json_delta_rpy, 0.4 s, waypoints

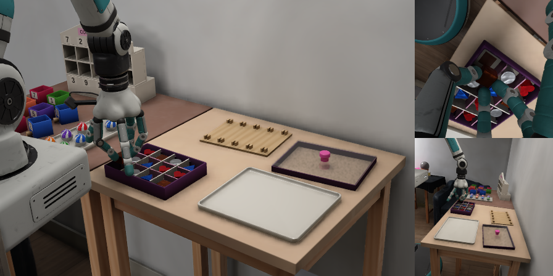R 438 38 61, 0 -1 -100, 87 -49 0, 20, tips 0 -18 147, 102 -33 137, 11 16 148, -9 14 146, -102 -33 138. Camera -480 -670 613, 80 43 -42, 46 -89 -4

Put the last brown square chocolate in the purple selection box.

{"arm": {"position": {"x": 0.0, "y": 5.3, "z": -14.6}, "rotation": {"roll": 0.4, "pitch": -0.2, "yaw": 0.0}, "grip": 0.03, "thumb": {"thumb_x": 0.0, "thumb_y": 3.1, "thumb_z": -1.7}, "index": {"index_x": -0.3, "index_y": 0.0, "index_z": 0.2}, "middle": {"middle_x": -3.0, "middle_y": -5.0, "middle_z": -3.0}, "ring": {"ring_x": 0.7, "ring_y": 0.3, "ring_z": -0.1}, "little": {"little_x": -3.4, "little_y": -1.1, "little_z": -2.8}}}
